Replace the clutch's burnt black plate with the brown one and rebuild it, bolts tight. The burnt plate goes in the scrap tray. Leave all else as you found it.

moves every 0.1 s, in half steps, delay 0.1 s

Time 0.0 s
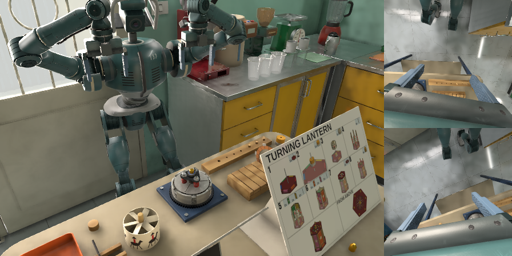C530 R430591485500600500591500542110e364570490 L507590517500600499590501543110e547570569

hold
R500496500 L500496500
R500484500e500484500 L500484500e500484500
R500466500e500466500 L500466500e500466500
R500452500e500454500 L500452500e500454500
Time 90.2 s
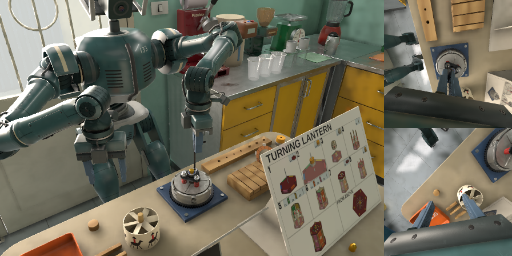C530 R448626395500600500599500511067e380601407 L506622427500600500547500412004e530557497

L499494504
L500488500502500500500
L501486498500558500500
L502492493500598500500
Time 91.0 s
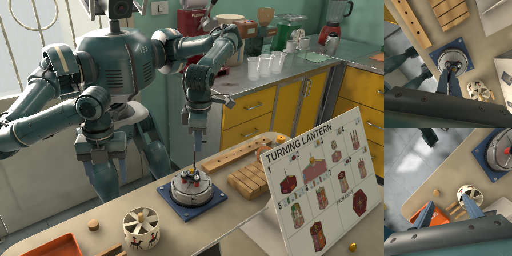C530 R448626395500600500599500511067e380601407 L506620425500600501472501404004e530561495

L496500493498620500500
L494500493500620502500
L495500495500620502500
L491500496500620500500
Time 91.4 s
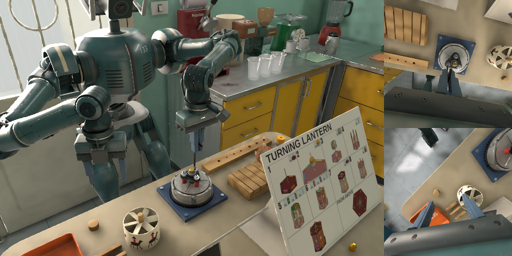C530 R448626395500600500599500511067e380601407 L505620424500600500408500461004e530565494

L491500498500618500500e497504497
L490500500500620502500
L490500502500620502500
L493500504500620502500
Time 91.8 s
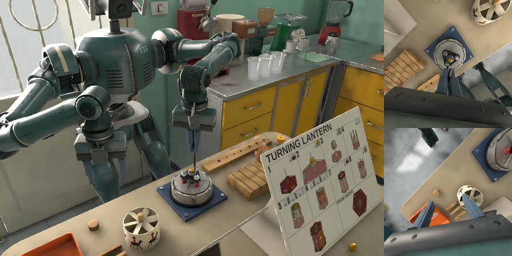C530 R448626395500600500599500511067e380601407 L503620424500600500411500546004e530566493

L493500506500618500500
L496500507500618500500
L496500507500620502500
L498500509500620502500
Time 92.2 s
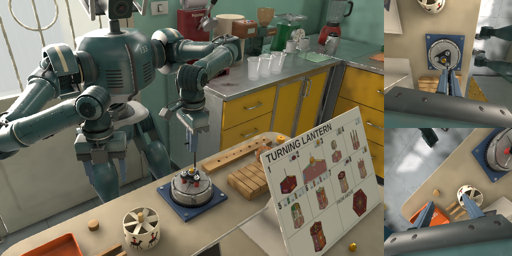C530 R448626395500600500599500511067e380601407 L502620425500600500478500597004e531569494

L500500508500620502500
L502500508500620500500
L502500508500620500500
L506500507500620500500e505500503
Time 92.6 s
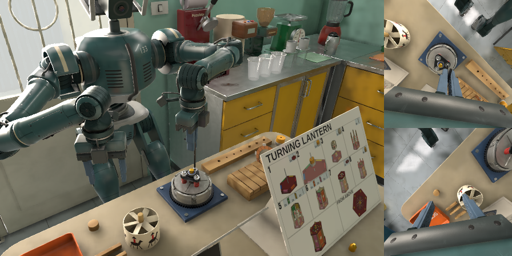C530 R448626395500600500599500511067e380601407 L502620427500600500561500579004e533571495

L508500506500620502500
L507500504500610502500
L505502503500570500500
L500502500500526498500
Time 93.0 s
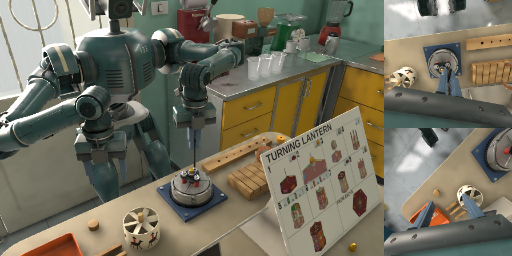C530 R448626395500600500599500511067e380601407 L504620428500600500598500519004e534572496

L500504500
L500506500
L500508500
L500508500
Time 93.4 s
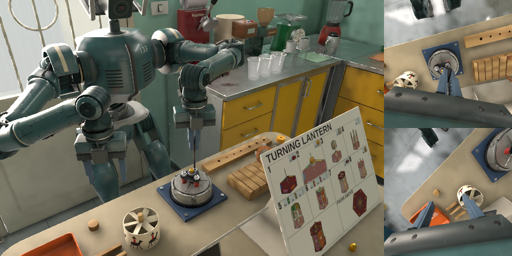C530 R448626395500600500599500511067e380601407 L504621428500600500599500517004e534572496

hold
hold
L500500500500500502500
hold
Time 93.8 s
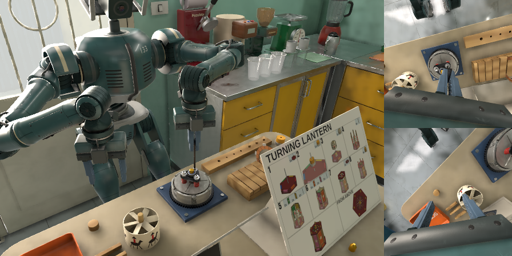C530 R448626395500600500599500511067e380601407 L504622428500600500599500517004e535573496

L498500500500492500500
L496500499500452500500
L493500498500406500500
L493500496500384500500
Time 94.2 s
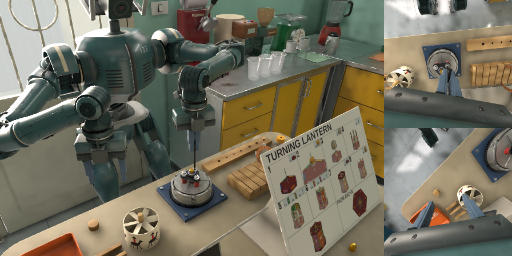C530 R448626395500600500599500511067e380601407 L503622428500600500587500549004e534572495

L494500493500380500500
L496500493500378500500
L498500492500378500500
L500500492500378498500e490486494
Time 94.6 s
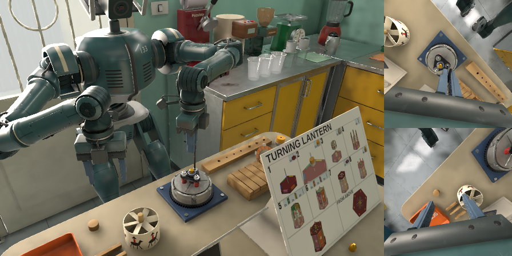C530 R448626395500600500599500511067e380601407 L502622426500600500517500599004e533571494

L502500491501378498500e491486498
L504500493501378498500e491486496
L507500494500378498500
L507500496500378498500
